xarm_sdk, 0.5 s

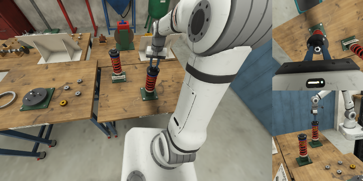R 520 58 332, 0 0 -100, 14 99 0, 29. Camera -4 153 784, 58 2 -82, 4 -100 0
arm.set_servo_cartesian([520.4, 58.2, 331.8, -179.9, 0.2, 172.2])
arm.set_gripper_position(226)

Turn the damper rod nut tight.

arm.set_servo_cartesian([520.0, 58.3, 331.9, -179.7, 0.0, 235.9])
